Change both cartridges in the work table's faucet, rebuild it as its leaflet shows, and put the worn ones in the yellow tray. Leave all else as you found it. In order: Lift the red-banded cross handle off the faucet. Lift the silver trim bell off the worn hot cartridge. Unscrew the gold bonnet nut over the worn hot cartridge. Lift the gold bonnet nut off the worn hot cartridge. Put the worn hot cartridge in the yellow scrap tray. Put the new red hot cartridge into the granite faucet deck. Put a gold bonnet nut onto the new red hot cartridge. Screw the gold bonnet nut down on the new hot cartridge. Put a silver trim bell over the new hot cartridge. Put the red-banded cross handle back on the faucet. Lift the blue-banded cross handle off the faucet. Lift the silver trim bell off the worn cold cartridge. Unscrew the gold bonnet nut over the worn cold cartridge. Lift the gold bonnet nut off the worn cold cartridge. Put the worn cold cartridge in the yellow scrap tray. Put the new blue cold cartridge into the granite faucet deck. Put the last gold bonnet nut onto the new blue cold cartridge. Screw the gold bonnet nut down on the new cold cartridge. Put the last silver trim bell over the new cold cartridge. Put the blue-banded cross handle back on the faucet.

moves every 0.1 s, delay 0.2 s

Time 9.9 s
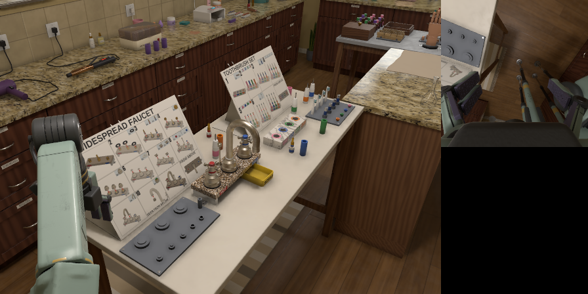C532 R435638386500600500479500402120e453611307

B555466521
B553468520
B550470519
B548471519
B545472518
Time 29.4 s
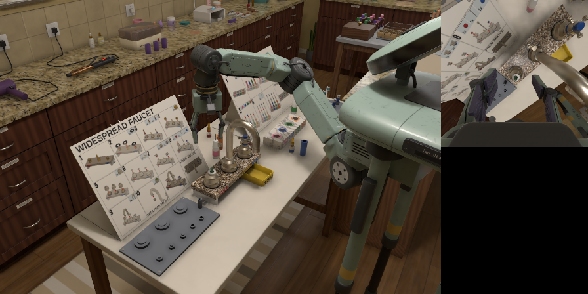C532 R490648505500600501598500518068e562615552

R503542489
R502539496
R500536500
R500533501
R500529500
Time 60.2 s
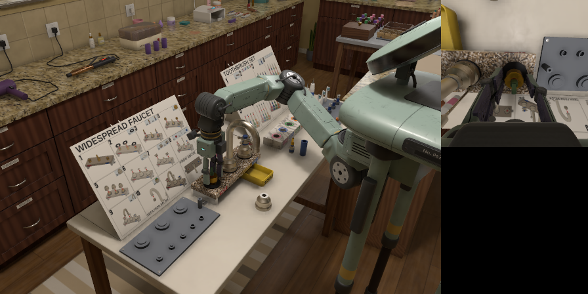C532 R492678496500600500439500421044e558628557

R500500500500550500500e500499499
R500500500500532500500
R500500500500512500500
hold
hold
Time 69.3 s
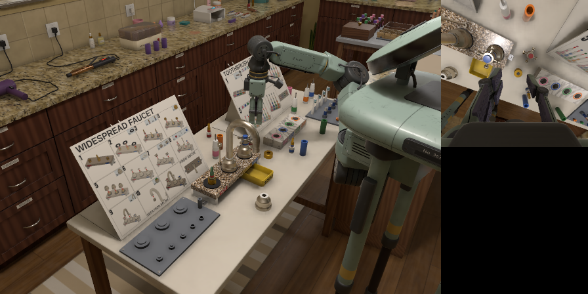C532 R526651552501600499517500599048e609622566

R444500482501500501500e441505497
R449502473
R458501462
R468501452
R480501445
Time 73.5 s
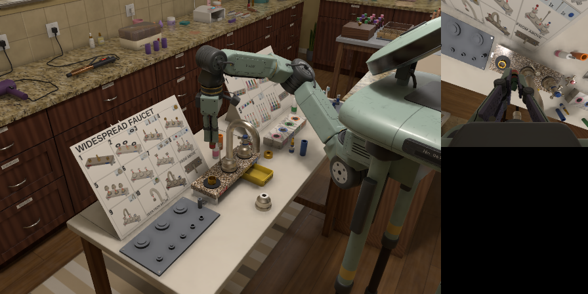C532 R493646513500600499519501598010e567618556

R520501535501501500500
R530500520501501500500
R538500507
R546502495500502499500e539501510
R551505485e541501508
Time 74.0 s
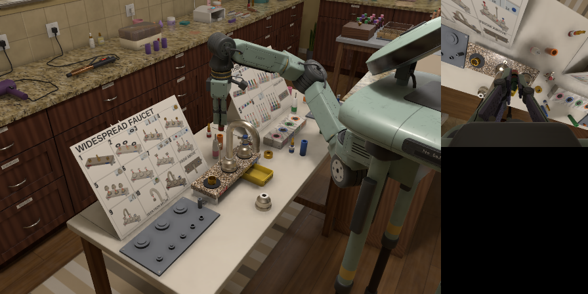C532 R502645532499600500521500598010e579621563

R548514482500501499500e537506508
R539524484499501499500e530512509
R529537488499502499500e524518510
R521547491499502499500e519522511
R514546494e513522509
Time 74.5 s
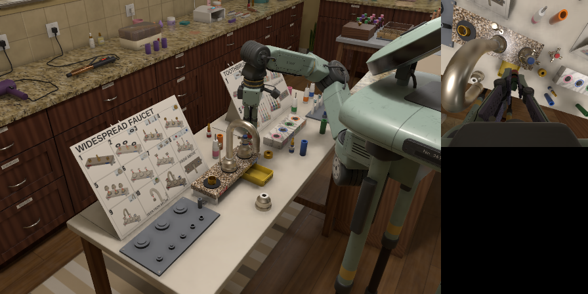C532 R528653525499600501523499597010e602626569

R507539496e508518507
R503527498
R501516499
R500508500
hold
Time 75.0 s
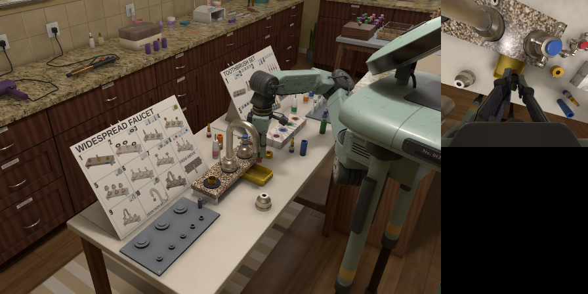C532 R533673523500600500525500597010e606634572

R500500500
hold
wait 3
R500508500
R500516500
R500520500
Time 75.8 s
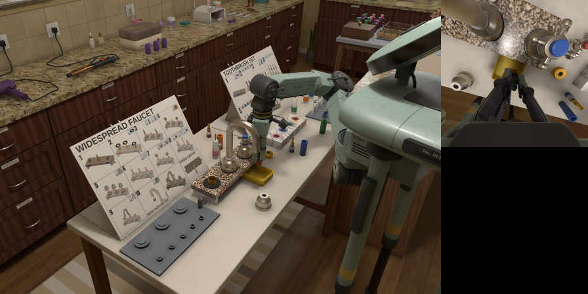C532 R533675523500600500525500597010e606635572

R500520500
R500517500
R501512500
R500506500
R500502500
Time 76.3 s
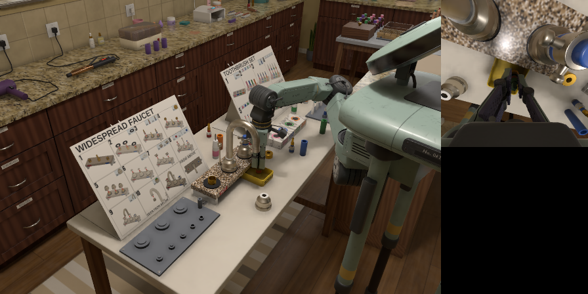C532 R533685523500600500525500597010e607640574

hold
hold
R500500500500500500517
hold
hold
hold
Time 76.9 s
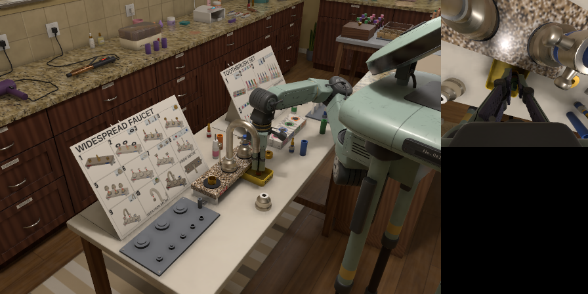C532 R534686523500600500525500597011e607641574

hold
hold
R500494500
R500484500
R500475500500501500500
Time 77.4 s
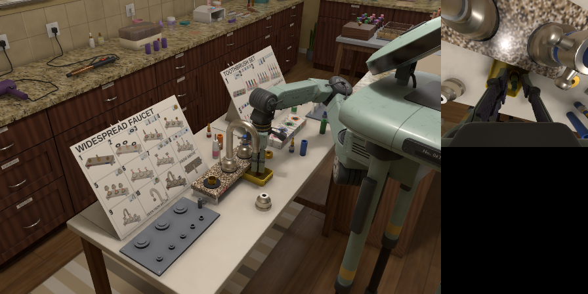C532 R534686523500600500525500597028e607641574

R500468500500502500500
R497462504500504500500e499479493
R492458511500507500500e498476491
R486459521500510500500e496480492
R478464532500512499500e492483493
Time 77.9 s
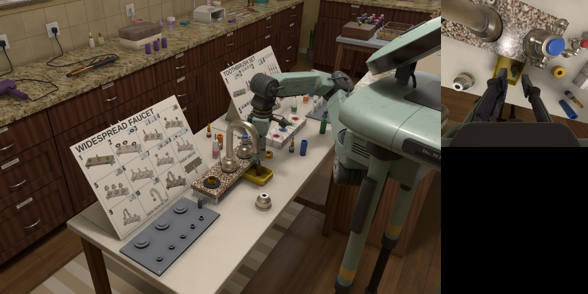C532 R533669524500600500529500596028e606631571

R472474540500513499500e488486494
R468481547500516500500e485489495
R466489550501517500500e482492496
R465494552501518500500e478495496
R463499553501518501500e475498496
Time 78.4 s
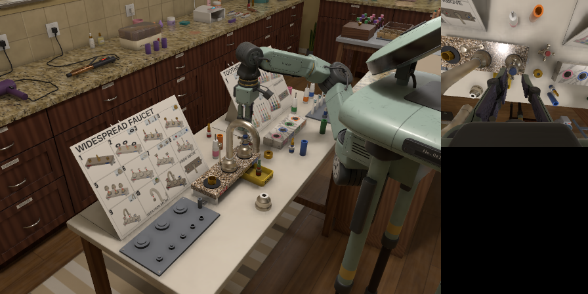C532 R521654542500600499550501587028e601625568

R464503553502518501500
R464508553502518500500
R465514551501517501500
R467522548501516501500
R473530541502514500500
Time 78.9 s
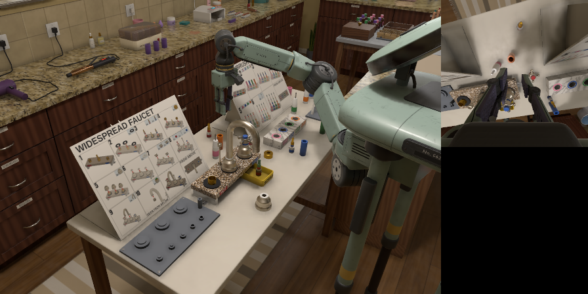C532 R500654573501600499577500563028e581625566

R479535532502511500500
R487536520502508501500
R493530511502506501500
R497522504501504501500
R499512501
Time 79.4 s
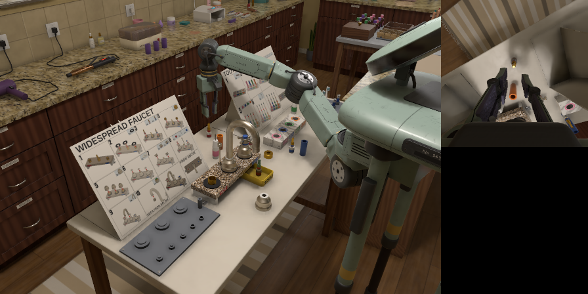C532 R489668589501600499589500546028e572632566

R500505501
hold
hold
hold
hold
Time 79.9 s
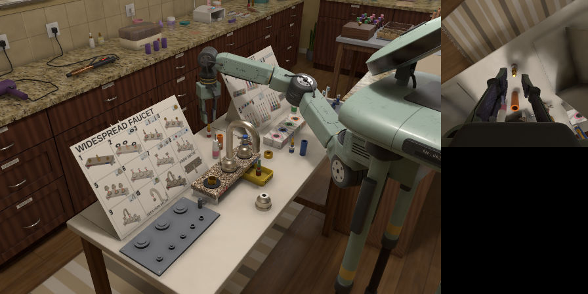C532 R488674591500600500590500543028e572635567

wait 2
R500509499
R499518499
R499523500
R499524500
R500519500
R500512500
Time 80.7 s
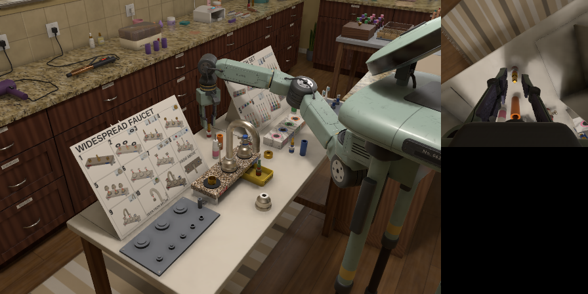C532 R488682590500600500590500543028e574638569

R500506500
hold
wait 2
R500500500500501500472
hold
hold
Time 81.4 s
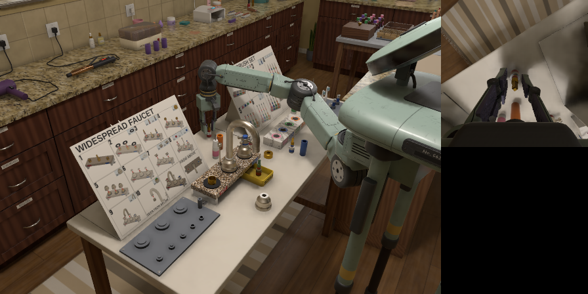C532 R487687590500600500590500543028e574641570

hold
hold
hold
hold
hold
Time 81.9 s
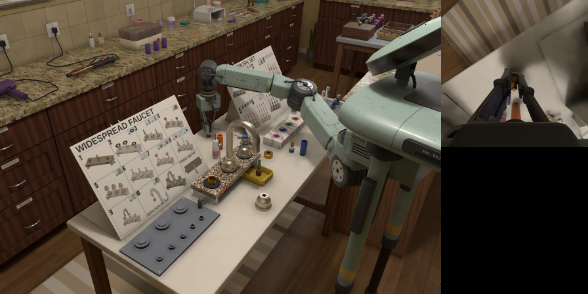C532 R487687590500600500590500543011e574641570

R500494500
R500484500500499500500
R501472498500496500500
R501460493500492500500
R501453483500488499500
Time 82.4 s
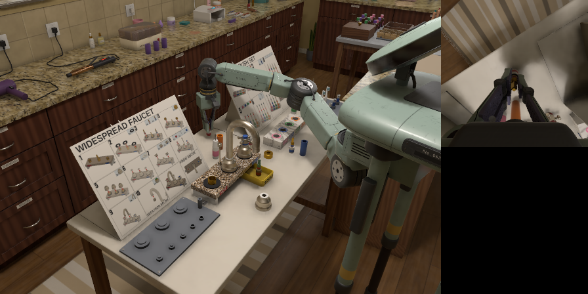C532 R488682590500600500590500544010e574638569

R501454471500484499500
R502459459500481500500
R503467449500479500500
R503476444500478499500
R503483441499476499500
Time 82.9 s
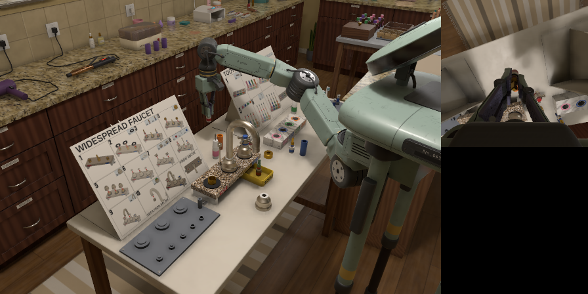C532 R488661578500600500577500564010e573629565

R504488438499475500500
R504492437499475500500
R504496436499475499500e491495494
R503499436499475499500
R503502437499476500500
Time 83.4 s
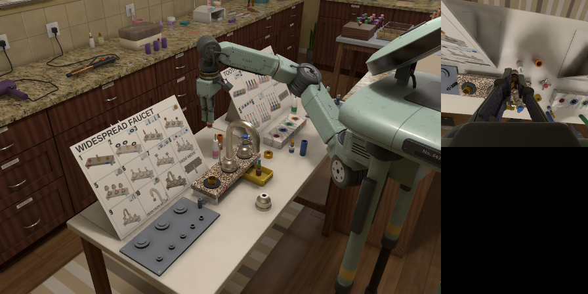C532 R490651542500600501536499593010e571623561

R503506437499477500500
R503512439499479499500
R503519443499481499500
R503525456499484500500
R502529471499488500500
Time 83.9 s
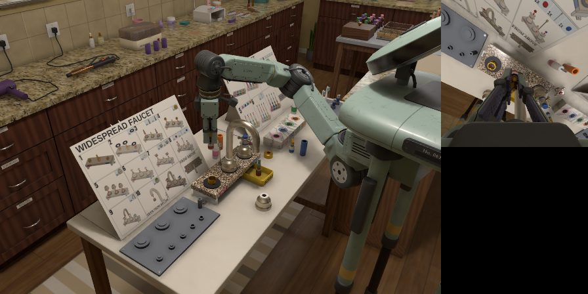C532 R492654511500600501498499600010e563623557

R501527483499492500500e493511501
R500520492499496500500
R500511497499498500500
hold
hold
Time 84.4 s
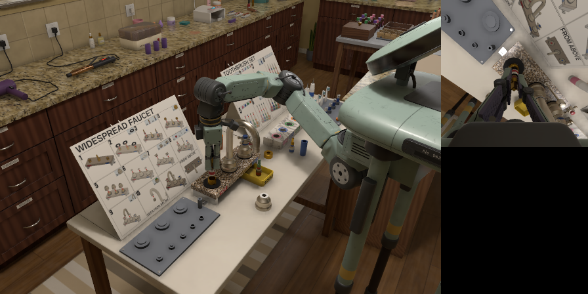C532 R493668496500600500477500597010e556629556

R500500501
hold
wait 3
R500501500500501500500
R501503501500503500500
R501505501500503500500
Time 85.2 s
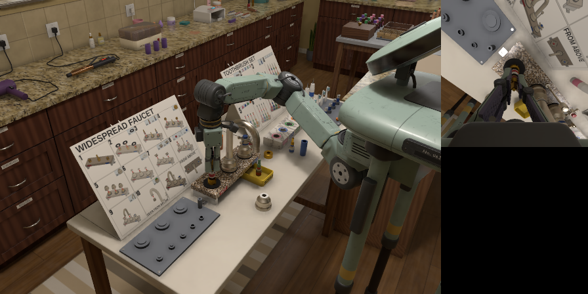C532 R493668497500600500478500597010e556629557

R500506500
R500506500
R500506500
R500505501
R501505501
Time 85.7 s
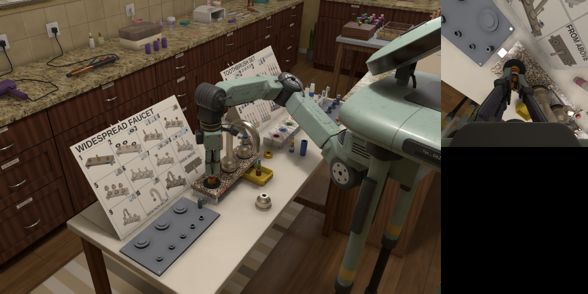C532 R493671497500600500480500598010e557630557

R501505501
R500506501
R500506501
R501506500
R501505500
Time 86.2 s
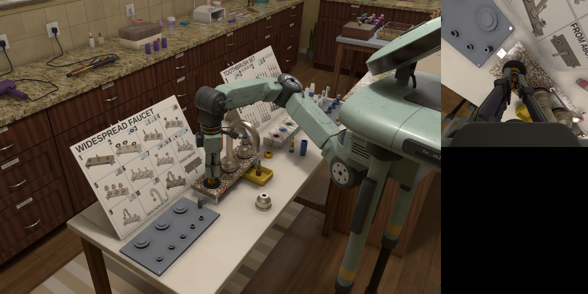C532 R493674497500600499480501598010e557632558

R500502501
hold
hold
R500500501501500500538
hold
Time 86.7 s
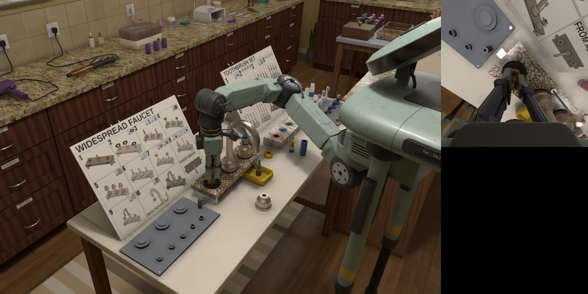C532 R493675497500600499480501598010e557632558

hold
hold
hold
hold
hold
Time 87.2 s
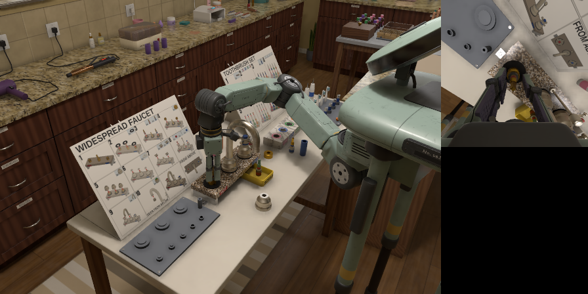C532 R493675497500600500480500598036e557632558

hold
R500495500
R500486500
R500476500
R500469500
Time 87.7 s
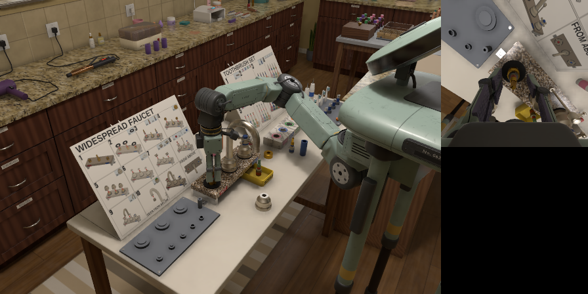C532 R493672497500600500480500598048e557631558

R500467505500501500500
R500469513500502500500
R501474526500503500500
R501480540500504500500
R500487551500504500500e522499512
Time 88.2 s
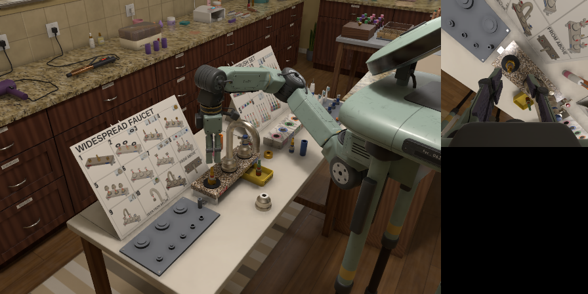C532 R493656503500600500483500599048e559625556

R500494557500505500500
R504497559500505500500
R511499559501506500500
R520500553501506500500
R529500544501505500500
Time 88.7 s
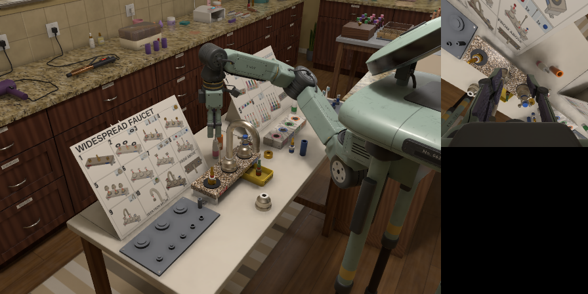C532 R494652531500600499491501600048e569626562

R539501536501506500500
R550500526500506500500
R557501517500506499500e555504509
R559504511500506499500e564494501
R554512506500506499500e562497497
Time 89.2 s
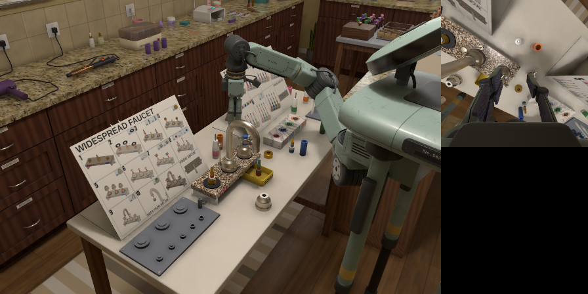C532 R519652551499600500504500600048e598631571

R549522504500505499500e554510498
R539533503500505499500e545519499
R529542502499505499500e540512494
R520545501499504499500e532510494
R511539500e518514499
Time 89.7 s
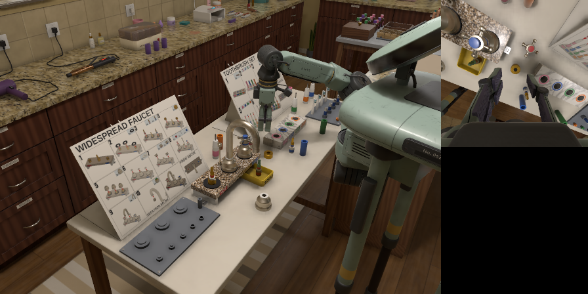C532 R543667554500600500514500599048e627635569

R504530500500502500500e508512501
R501520500
R501510500
hold
hold
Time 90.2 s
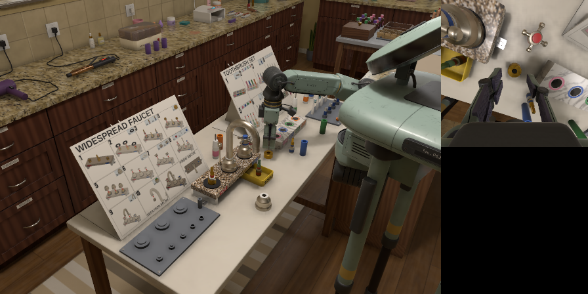C532 R546681554500600500517500599048e633641569

hold
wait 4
R499509500
R499518500
R499524500500499500500
R500524500
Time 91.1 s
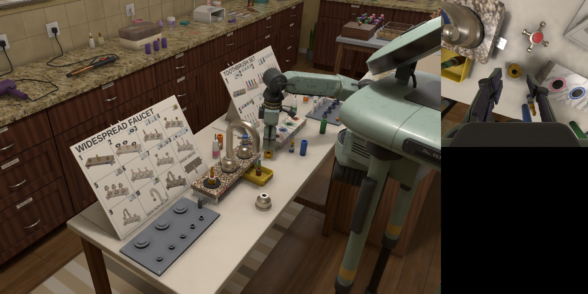C532 R546684554500600500517500599048e633643569

R500519499
R501512500
R500506500
hold
hold
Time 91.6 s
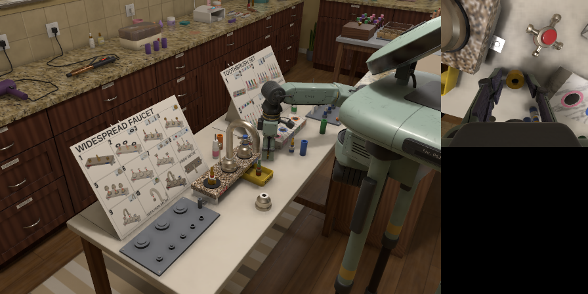C532 R546694554500600500516500599048e633648570

hold
R500500500500500500476
hold
hold
hold
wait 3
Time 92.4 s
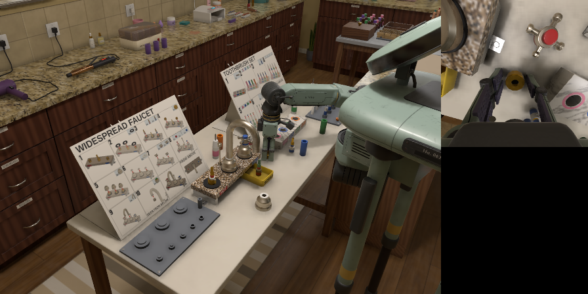C532 R545694554500600500516500599039e633648570

hold
hold
hold
R500494500
R500485500
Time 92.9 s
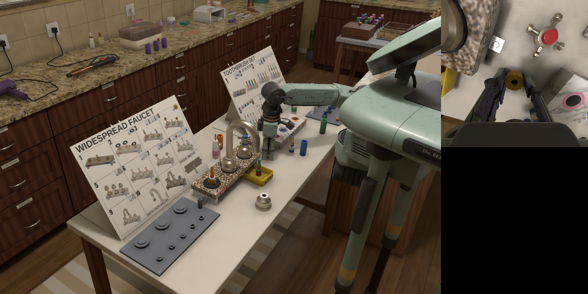C532 R545694554500600500516500599034e633648570

R500473500500499500500
R499460500500498499500
R494450500500497499500
R488445499500495500500e481470497
R480448498500495500500e474469497
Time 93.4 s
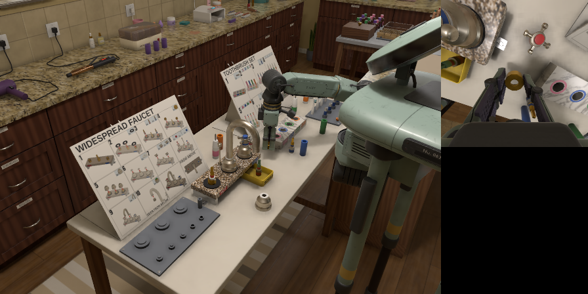C532 R545679554500600500514500599034e632642569

R472452497500495500500e465471497
R463463496500494500500e457476498
R454474495500494500500
R446485493500494500500
R443495491501493501500
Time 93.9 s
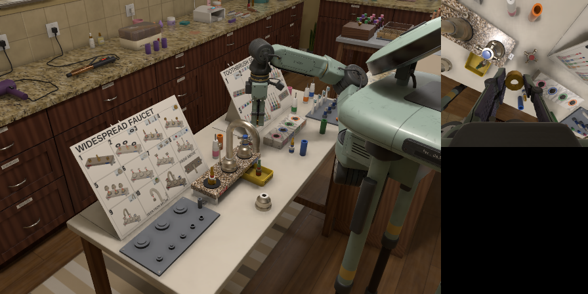C532 R530654552500600499503501600034e616627568

R445499485501493501500
R449501476501494501500e450493489
R456501465501493501500e456493486
R467501455500493501500e459502489
R479501448500494501500e462508491
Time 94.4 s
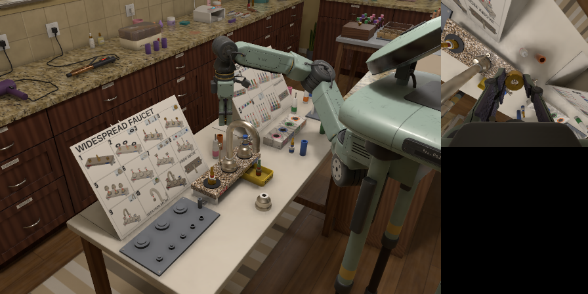C532 R499652541501600500489500599034e580621563

R489501444500494501500
R495503441500494501500
R499507441500495500500
R500513447499495500500
R500519457499496500500
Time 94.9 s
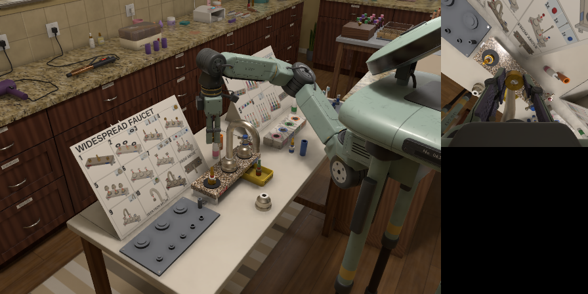C532 R493653510500600501479499598034e564621557

R500525472499497500500
R500529485499498500500
R500526494499499500500
R500518499
R500510501
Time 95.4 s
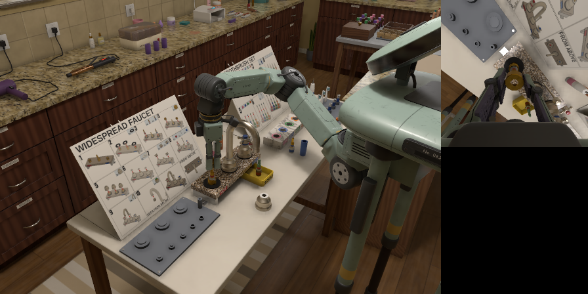C532 R492666496500600500473500596034e558626556

Re502499501
hold
hold
hold
hold
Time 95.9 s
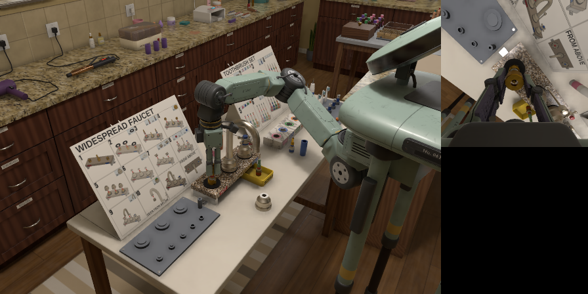C532 R492669496500600500473500596034e558626556

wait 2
R500501500
R500503500
R500505500
R500505500
R500505500
R500505500
R500505500
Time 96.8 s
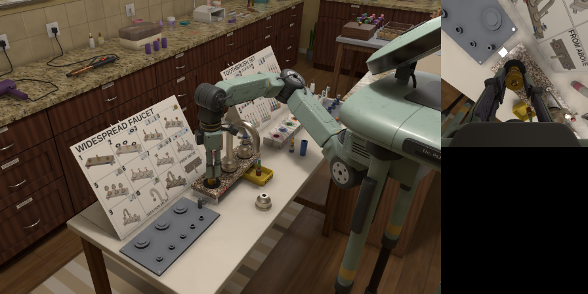C532 R492671496500600500473500596034e558627557

R500505500
R500505500
R500506500
R500506500
R500505500
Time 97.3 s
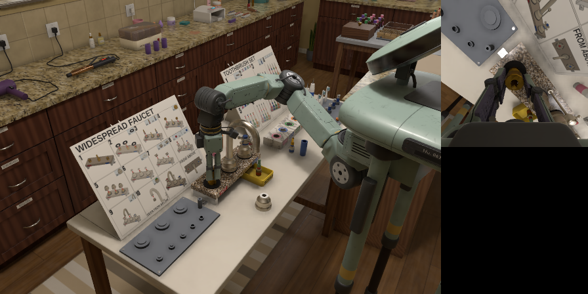C532 R492674496500600500473500596034e558628557

R500504500
R500503500
R500502500
R500502500
R500503500
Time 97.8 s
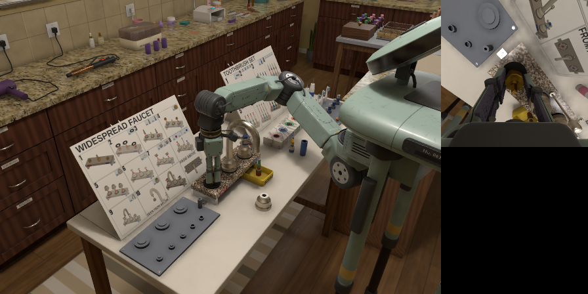C532 R492676496500600500473500596034e558629558

R500500500
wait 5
R501501499
hold
R501501500
R501501501
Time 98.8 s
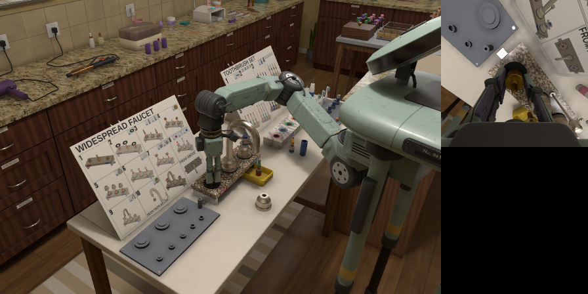C532 R493676496500600500474500596034e558630558

R500501502
R499501502
R498501501
R498501499
R499501498
R500501498
